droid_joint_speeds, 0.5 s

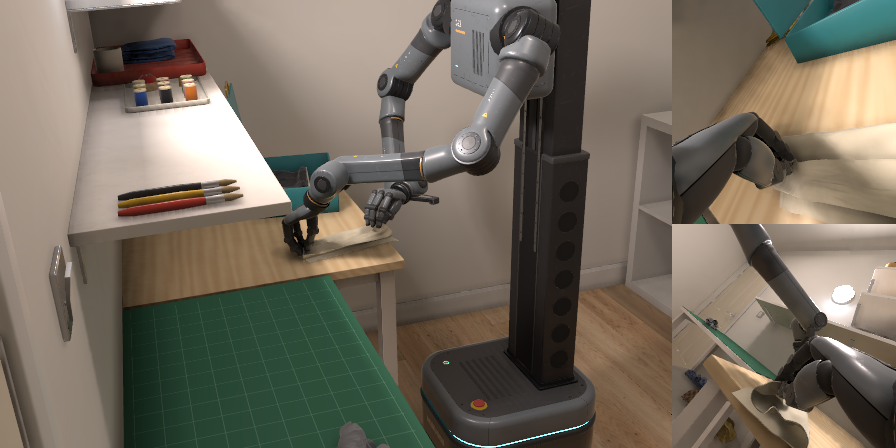R joints 26 42 -93 83 -102 -54 151, 394 14 817, 60 50 -62, 48 40 78, 0, tips 15 46 121, 24 55 124, 6 54 123, -13 50 121. L joints 32 23 -48 75 41 -47 -3, 604 50 804, -4 3 -100, -70 71 5, 0, tips 16 -43 122, 24 -55 125, 6 -54 123, -13 -49 121. Torso joints 756. Base. Camera 957 1779 1581, -23 -90 -38, -96 27 -6

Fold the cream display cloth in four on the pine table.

[0.13, 0.19, -0.06, 0.20, -0.05, 0.13, 0.08, 1.00, 0.000, 0.000, 0.000, 0.000, 0.000, 0.000, 0.000, 0.000, 0.000, 0.000, 0.000, 0.000, 0.06, 0.03, 0.00, 0.09, 0.08, -0.13, -0.05, 1.00, 0.000, 0.000, 0.000, 0.000, 0.000, 0.000, 0.000, 0.000, 0.000, 0.000, 0.000, 0.000, 0.000, 0.000, 0.000, 0.000]
